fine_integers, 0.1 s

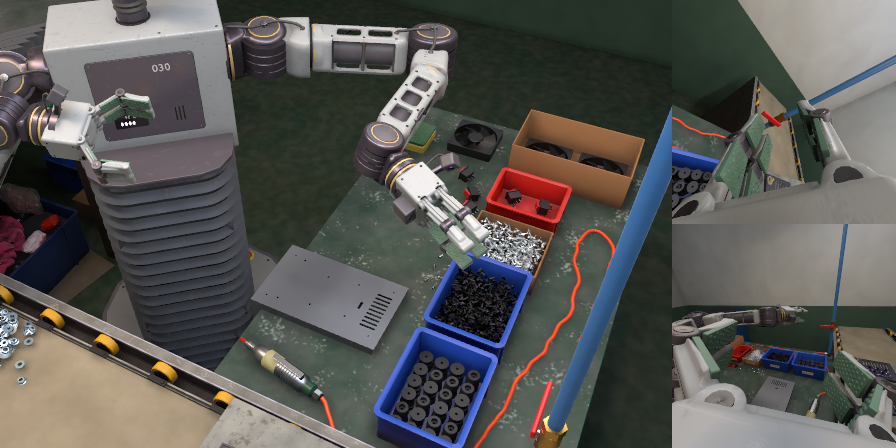R 416 4 482, 33 94 -10, 87 -35 -34, 112. L 685 473 394, 91 38 -17, 26 -18 95, 45. Camera 1363 113 1170, -70 15 -70, 23 97 -1
41576,370,48228,-16372,-7715,-11554,11191,68482,47341,39400,13591,15396,15495,4544

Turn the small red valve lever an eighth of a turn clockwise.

41551,384,48213,-16359,-7717,-11566,11194,69420,47466,38696,13340,15688,15187,4545
